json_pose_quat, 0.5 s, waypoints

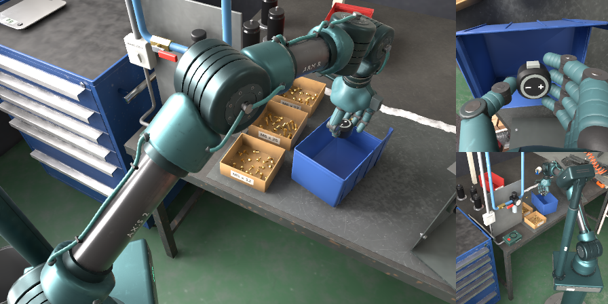R 685 280 171, 5 4 -100, 88 47 6, 39, tips 0 -28 144, 35 22 146, 12 29 147, -12 28 147, -35 22 146. Camera 257 -270 810, 15 64 -75, 96 -26 -3
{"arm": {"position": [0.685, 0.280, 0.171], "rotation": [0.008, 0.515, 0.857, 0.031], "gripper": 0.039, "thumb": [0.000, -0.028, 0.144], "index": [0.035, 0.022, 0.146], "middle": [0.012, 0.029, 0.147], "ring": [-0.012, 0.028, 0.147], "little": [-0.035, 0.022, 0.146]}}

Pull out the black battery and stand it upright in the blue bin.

{"arm": {"position": [0.687, 0.280, 0.093], "rotation": [-0.005, 0.515, 0.856, 0.045], "gripper": 0.024, "thumb": [0.000, -0.018, 0.141], "middle": [0.012, 0.019, 0.145], "ring": [-0.012, 0.021, 0.145]}}
